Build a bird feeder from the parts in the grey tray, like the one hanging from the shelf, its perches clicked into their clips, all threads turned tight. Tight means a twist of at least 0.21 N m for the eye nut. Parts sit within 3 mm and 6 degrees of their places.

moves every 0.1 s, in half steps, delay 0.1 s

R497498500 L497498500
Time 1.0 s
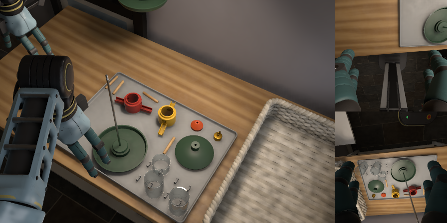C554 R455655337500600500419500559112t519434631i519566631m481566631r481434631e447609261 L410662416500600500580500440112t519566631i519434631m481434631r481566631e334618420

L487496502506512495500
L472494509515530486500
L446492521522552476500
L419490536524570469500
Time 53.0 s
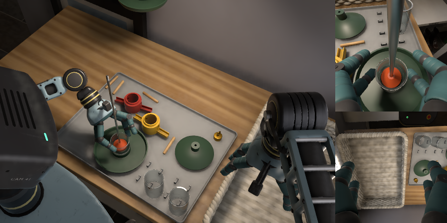C554 R547655320500600500416500554112t519434631i519566631m481566631r481434631e544609244 L468722383558561446432500427066t519542631i519459631m481468631r481534632e368694379

L496508498
L499510498
L499510498
L499510498
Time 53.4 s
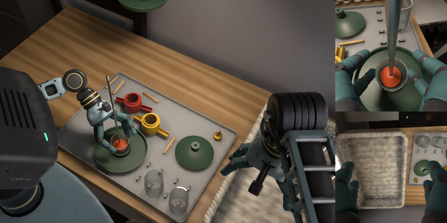C554 R547655320500600500416500554112t519434631i519566631m481566631r481434631e544609244 L468723383558561446432500427066t519542631i519459631m481467631r481534632e368695378

L499498498
hold
hold
L499500498
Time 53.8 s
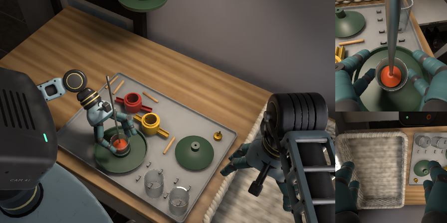C554 R547655319500600500416500554112t519434631i519566631m481566631r481434631e545609244 L468723383558562446432500427066t519542631i519459631m481467631r481534632e368695378

hold
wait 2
L499498498
L497496500
L497498500
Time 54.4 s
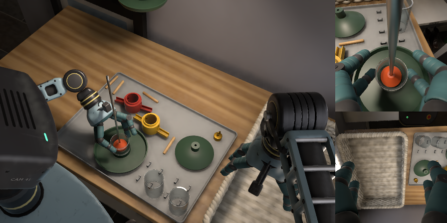C554 R547655320500600500416500554112t519434631i519566631m481566631r481434631e544609244 L468723383558562446432500427066t519542631i519459631m481467631r481534632e368695378

L497502500
L499506498
L499508498
L499510498
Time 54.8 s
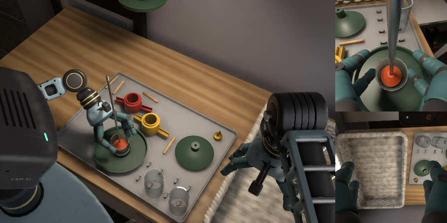C554 R547655320500600500416500554112t519434631i519566631m481566631r481434631e544609244 L468723383558561446432500427066t519542631i519459631m481467631r481534632e368695378

L499498498
hold
hold
hold
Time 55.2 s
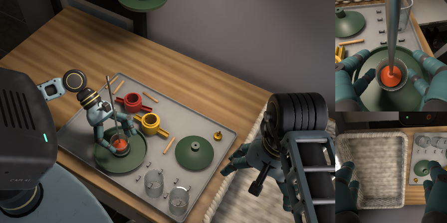C554 R547655319500600500416500554112t519434631i519566631m481566631r481434631e545609244 L468723383558562446432500427066t519542631i519459631m481467631r481534632e368695378

hold
hold
L497500500
L497502500
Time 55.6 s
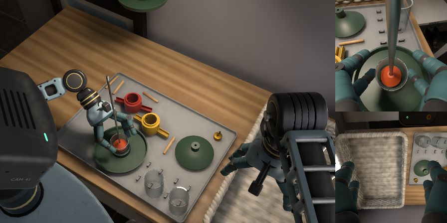C554 R547655319500600500416500554112t519434631i519566631m481566631r481434631e544609244 L468723383558562446432500427066t519542631i519459631m481467631r481534632e368695378

L497504500
L499504498
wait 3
L499500498
hold
L499500496
L498498497
L497498500
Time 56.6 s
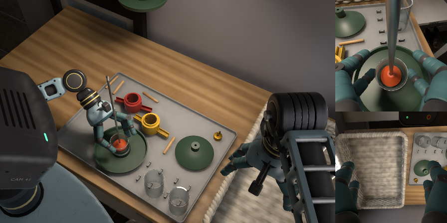C554 R547655320500600500416500554112t519434631i519566631m481566631r481434631e544609244 L468723383558562446432500427066t519542631i519459631m481467631r481534632e367695378

L496500501
L497502500
L497504500
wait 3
L497502500
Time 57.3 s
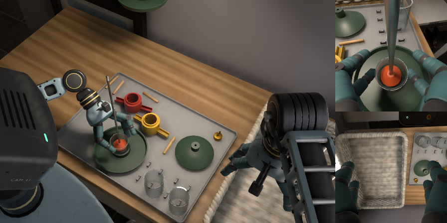C554 R547655319500600500416500554112t519434631i519566631m481566631r481434631e544609244 L467723383558561446432500427066t519542631i519459631m481467631r481534632e367694378

L498500501
L500500503
L501498502
L502496499
L500498497
L501496494
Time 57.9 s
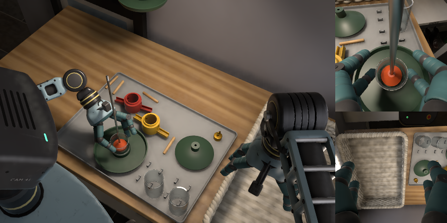C554 R547655319500600500416500553112t519434631i519566631m481566631r481434631e544609244 L468723383558562446432500427066t519542631i519459631m481468631r481534632e368695378

hold
L499498496
L499502498
L499504498
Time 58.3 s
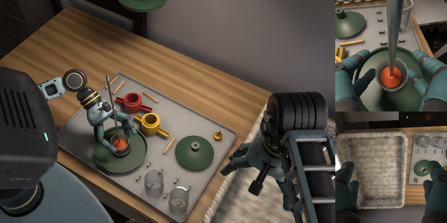C554 R547655320500600500416500553112t519434631i519566631m481566631r481434631e544609244 L468723383558562446432500427066t519542631i519459631m481467631r481534632e368695378

L499506498
L499506498
hold
hold
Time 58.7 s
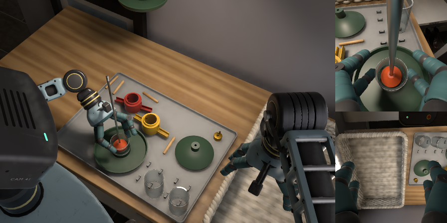C554 R547655319500600500416500554112t519434631i519566631m481566631r481434631e544609244 L468723383558561446432500427066t519542631i519459631m481468631r481534632e368695378

L498502497
L498500497
hold
L498502497
L499504498
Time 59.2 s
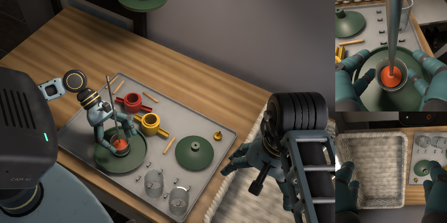C554 R547655320500600500416500554112t519434631i519566631m481566631r481434631e544609244 L468723383558562446432500427066t519542631i519459631m481467631r481534632e368695378

L499506498
hold
L495504496
L496502498
hold
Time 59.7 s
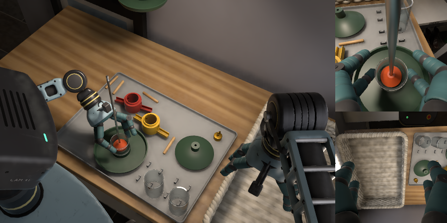C554 R547655319500600500416500553112t519434631i519566631m481566631r481434631e544609244 L468723383558561446432500427066t519542631i519459631m481467631r481534632e368695378

hold
L497504500
hold
L497502500
L494500499
L493500500
L493500500
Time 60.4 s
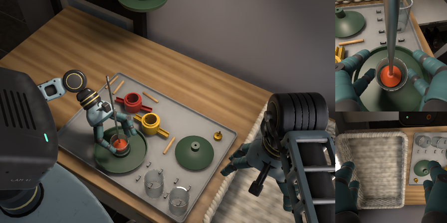C554 R547655319500600500416500553112t519434631i519566631m481566631r481434631e544609244 L467723383558562446432500427066t519542631i519459631m481467631r481534632e367695378

L495498504
hold
L497500500
L498502497
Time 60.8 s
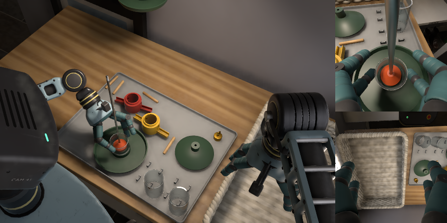C554 R547655319500600500416500554112t519434631i519566631m481566631r481434631e544609244 L467723383558561446432500427066t519542631i519459631m481467631r481533632e367694378

L498504497
hold
L496506498
L497506500
L497504502
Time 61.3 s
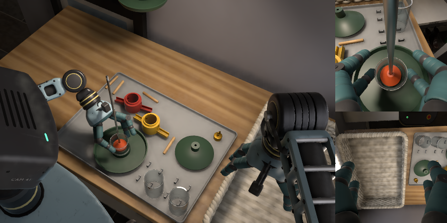C554 R547655319500600500416500554112t519434631i519566631m481566631r481434631e544609244 L467723383558561446432500427066t519542631i519459631m481467631r481533632e367694378

L497500502
L497500500
L499502498
hold
L497504500
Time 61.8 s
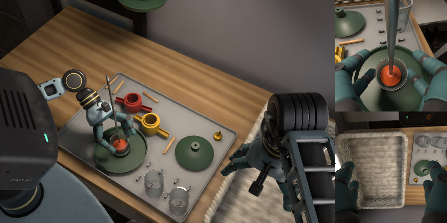C554 R547655319500600500416500553112t519434631i519566631m481566631r481434631e544609244 L467723383558561446432500427066t519542631i519459631m481467631r481533632e367694378

L497506500
L500504500
L501502502
L498500501
L498502501
L497504500
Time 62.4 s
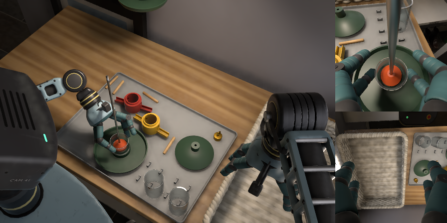C554 R547655319500600500416500553112t519434631i519566631m481566631r481434631e544609244 L467723383558561446432500427066t519542631i519459631m481467631r481534632e368695378

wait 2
L500504500
L503502500
L503500500
L503498498
L502498496
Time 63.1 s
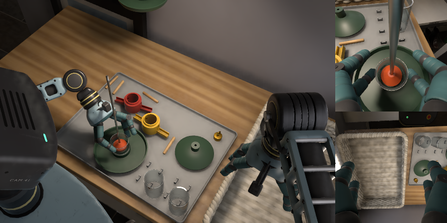C554 R547655319500600500416500553112t519434631i519566631m481566631r481434631e544609244 L468723383558562446432500427066t519542631i519459631m481468631r481534632e368695378

hold
L501498494
L498498494
L498500494
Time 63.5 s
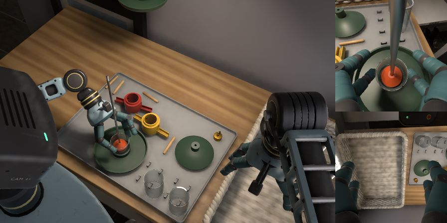C554 R547655320500600500416500553112t519434631i519566631m481566631r481434631e544609244 L468723383558562446432500427066t519542631i519459631m481468631r481534632e368695378

L498502497
L498504497
L499504498
L499504498
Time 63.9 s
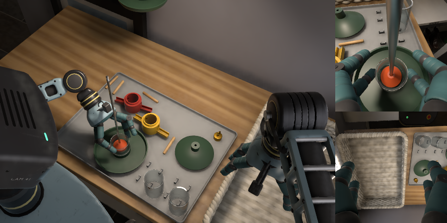C554 R547655320500600500416500554112t519434631i519566631m481566631r481434631e544609244 L468723382558562446432500427066t519542631i519459631m481468631r481534632e368695378

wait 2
L498500497
L495500496
hold
L496498498
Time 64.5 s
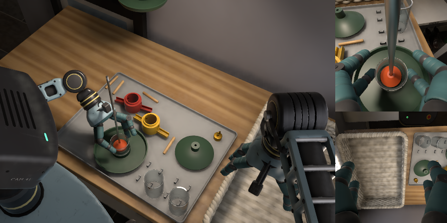C554 R547655320500600500416500554112t519434631i519566631m481566631r481434631e544609244 L468723382558562446432500427066t519542631i519459631m481467631r481534632e367695378

L494498499
L494500499
L496502498
L499504498
hold
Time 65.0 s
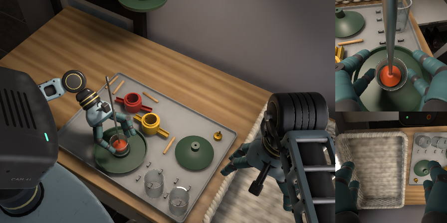C554 R547655319500600500416500554112t519434631i519566631m481566631r481434631e544609244 L467723382558561446432500427066t519542631i519459631m481467631r481533632e367694378

L497504500
hold
L496500501
L497498502
L495500504
L496498505
L498498504
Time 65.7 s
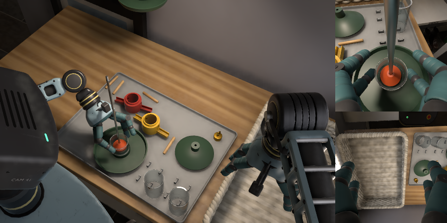C554 R547655319500600500416500554112t519434631i519566631m481566631r481434631e544609244 L467723383558561446432500427066t519542631i519459631m481467631r481533632e367694378

hold
L497502500
L496504498
hold
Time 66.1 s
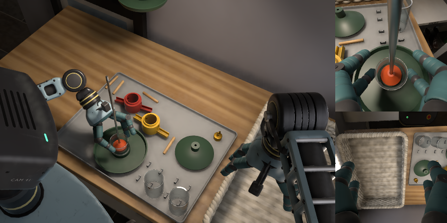C554 R547655319500600500416500553112t519434631i519566631m481566631r481434631e544609244 L467723383558561446432500427066t519542631i519459631m481467631r481534632e367694378

L497504500
L497504500
L497504502
L500500503
hold
L501500502
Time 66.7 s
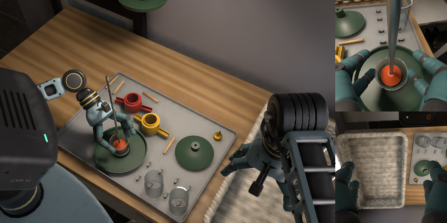C554 R547655319500600500416500553112t519434631i519566631m481566631r481434631e544609244 L467723383558561446432500427066t519542631i519459631m481467631r481534632e367694378

L501498502
L498498501
L497496500
L499496498
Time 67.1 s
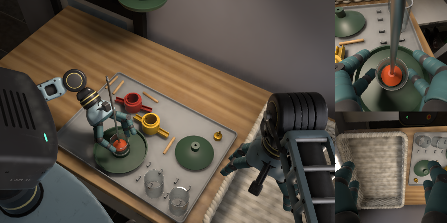C554 R547655319500600500416500553112t519434631i519566631m481566631r481434631e544609244 L467723383558561446432500427066t519542631i519459631m481468631r481534632e368695378

L500500500
L502502499
L499504498
L499504498
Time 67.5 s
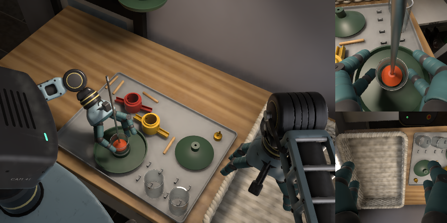C554 R547655320500600500416500553112t519434631i519566631m481566631r481434631e544609244 L468723383558561446432500427066t519542631i519459631m481468631r481534632e368695378

L499506498
L499504498
L496504498
L498502497
L498500497
hold
L498498497
L499498498
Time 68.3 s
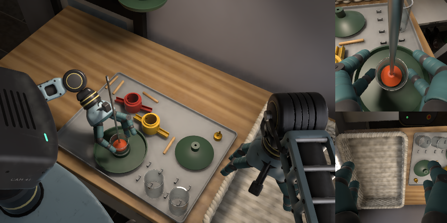C554 R547655320500600500416500554112t519434631i519566631m481566631r481434631e544609244 L467723383558562446432500427066t519542631i519459631m481468631r481534632e368695378

hold
L499496498
hold
L498498497
L498502497
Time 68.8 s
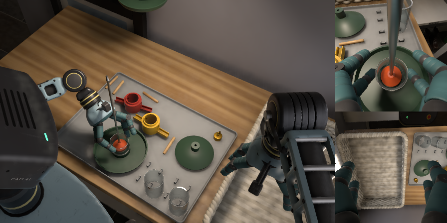C554 R547655320500600500416500554112t519434631i519566631m481566631r481434631e544609244 L468723383558562446432500427066t519542631i519459631m481468631r481534632e367694378

L497504500
L497506500
L499506498
hold
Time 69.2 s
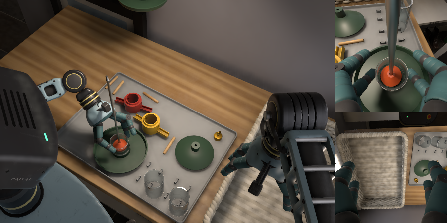C554 R547655319500600500416500554112t519434631i519566631m481566631r481434631e544609244 L467723383558561446432500427066t519542631i519459631m481468631r481534632e367694378

L497504500
L498502501
L500500500
L499500498
L499502498
L498504497
hold
L499506498
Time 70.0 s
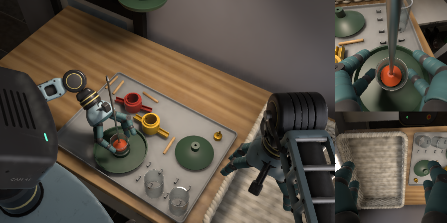C554 R547655320500600500416500554112t519434631i519566631m481566631r481434631e544609244 L467723383558561446432500427066t519542631i519459631m481468631r481534632e367695378

L499504498
L500502500
hold
L499502498
hold
L499504498
hold
L497502500
L498500501
L500500500
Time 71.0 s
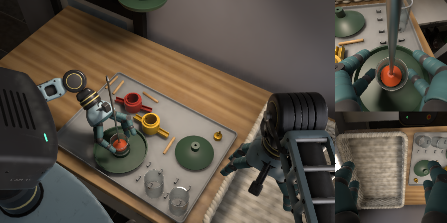C554 R547655319500600500416500554112t519434631i519566631m481566631r481434631e544609244 L467723383558561446432500427066t519542631i519459631m481468631r481534632e367695378

hold
L500498500
L499498498
L500496497
hold
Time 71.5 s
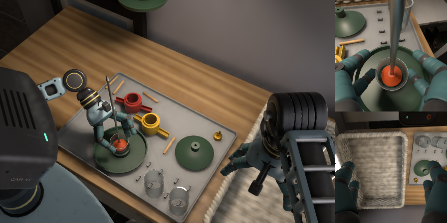C554 R547655320500600500416500554112t519434631i519566631m481566631r481434631e544609244 L468723383558562446432500427066t519542631i519459631m481468631r481534632e368695378

L499500498
L498502497
L498504497
L499504498
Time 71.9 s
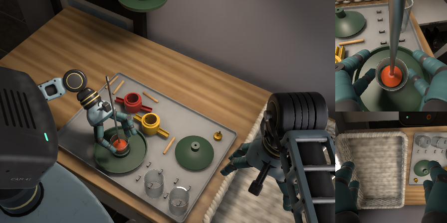C554 R547655320500600500416500554112t519434631i519566631m481566631r481434631e544609244 L468723383558561446432500427066t519542631i519459631m481468631r481534632e368695378

L499506498
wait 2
Lm500510499r500490499
Lm500503500r500497500
L497504500t500501500i500499500m500499500r500501500
Lt500501500m500498500r500502500
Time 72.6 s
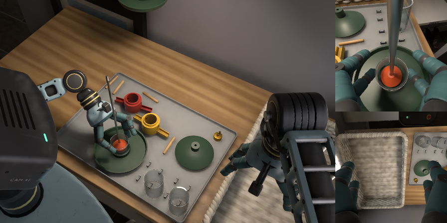C554 R547655319500600500416500554112t519434631i519566631m481566631r481434631e544609244 L468723383558562446432500427066t519542631i519459631m481467631r481535632e368695378

Lt500499500
hold
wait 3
L497496502500498500500i500501500
L480478520t500503500i500497500m500497500r500503500
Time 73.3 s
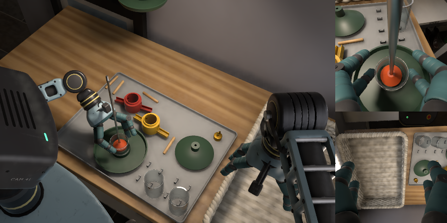C554 R547655320500600500416500554112t519434631i519566631m481566631r481434631e544609244 L468724383558561446432500427066t519541631i519459631m481465631r481536632e368695378

L460458543500492500500
L451446575498480497500
L458446600496468495500i500499500m500493500r500506499
L477456625499466498500m500493500
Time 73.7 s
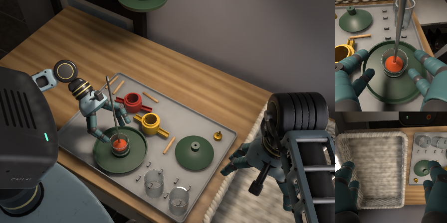C554 R547655320500600500416500553112t519434631i519566631m481566631r481434631e544609244 L462717392562561450438500422071t519544631i519456631m481463631r481539632e363691379

L498468640502470503500
L517490645504476505500
L525508639504480505500
L525522612503480500500
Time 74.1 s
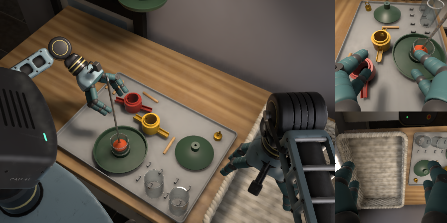C554 R547655320500600500416500554112t519434631i519566631m481566631r481434631e544609244 L462713416569561461452499412071t519544631i519456631m481457631r481544631e367688384

L519524581502480499500
L511516544502484499500
L505508519
hold
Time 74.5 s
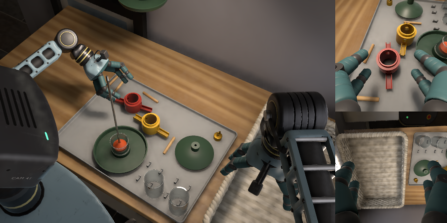C554 R547655320500600500416500553112t519434631i519566631m481566631r481434631e544609243 L465716429573561468461499408071t519544631i519456631m481457631r481544631e376689388

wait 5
L500498497
hold
hold
L522522489
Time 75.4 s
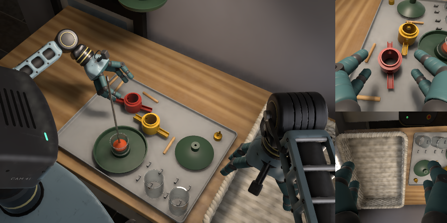C554 R547655320500600500416500554112t519434631i519566631m481566631r481434631e544609243 L465717430573562470461500408071t519544631i519456631m481457631r481544631e376689388

L544544482
L557558476
L555554480
L536536485
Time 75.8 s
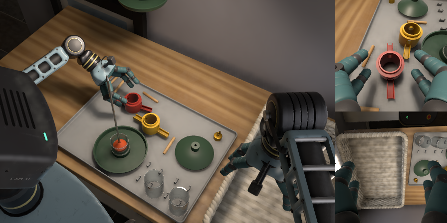C554 R547655320500600500416500554112t519434631i519566631m481566631r481434631e544609243 L471722428573561469461500408071t519544631i519456631m481457631r481544631e380691387

hold
L502504496
hold
hold
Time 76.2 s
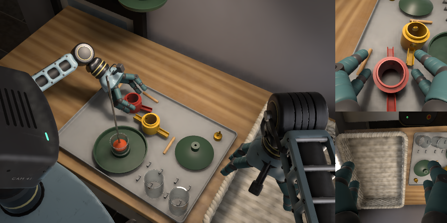C554 R547655320500600500416500553112t519434631i519566631m481566631r481434631e544609243 L476727426573562469461500408071t519544631i519456631m481457631r481544631e383693387

hold
Lm500516500r500485500
Lm500511501r500489501
Lm500516499r500484499
Lm500516498r500484498
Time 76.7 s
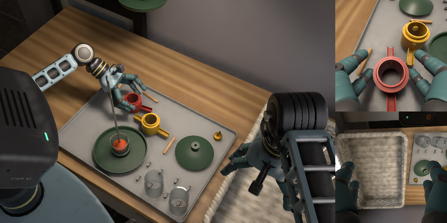C554 R547655320500600500416500554112t519434631i519566631m481566631r481434631e544609243 L476727426573562470461500408071t519544631i519456631m481464632r481537632e383693387

Lm500517497
Lm500516498r500484498
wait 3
L500462493500504500500
L501424484500512500500
L503384468500522500500
